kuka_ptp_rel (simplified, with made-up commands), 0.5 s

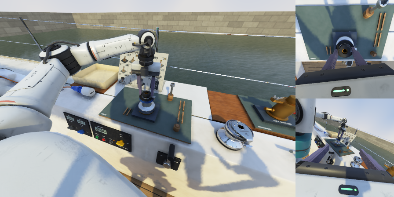R joints -33 30 69 129 -40 88 -64, 258 -301 275, 49 87 -7, 86 -46 21, 128. L joints 99 49 -89 88 -84 98 60, 507 292 163, 0 0 -100, 36 -93 0, 56. Torso joints 307. Base. Head 33 40. Camera 141 46 495, 64 41 -65, 54 -84 0

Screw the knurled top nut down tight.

R: PTP_REL {A1 0.01, A2 0.05, A3 0.04, A4 0.02, A5 0.03, A6 -0.03, A7 0.06}
L: PTP_REL {A1 1.76, A2 0.01, A3 -2.44, A4 -0.23, A5 1.35, A6 -1.07, A7 58.68}
